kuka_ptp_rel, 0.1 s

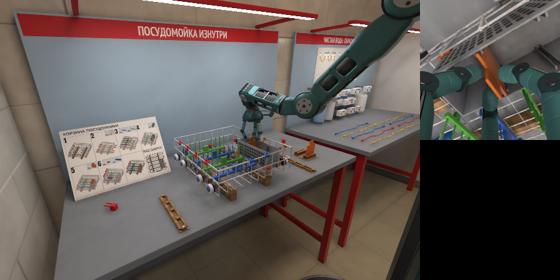R joints 10 30 72 -37 -91 -111, 542 -146 157, -3 2 -100, -11 99 2, 22, tips 0 -20 152, 16 9 152, -16 9 151. Torso joints 828. Base. Camera 135 744 505, 57 -75 -34, -81 -59 -4

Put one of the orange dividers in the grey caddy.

GRIP(30.8)
SET_thumb({thumb_x 0.0, thumb_y 1.3, thumb_z 0.2})
SET_index({index_x -1.4, index_y -0.8, index_z 0.1})
SET_middle({middle_x 1.8, middle_y -1.7, middle_z -0.1})
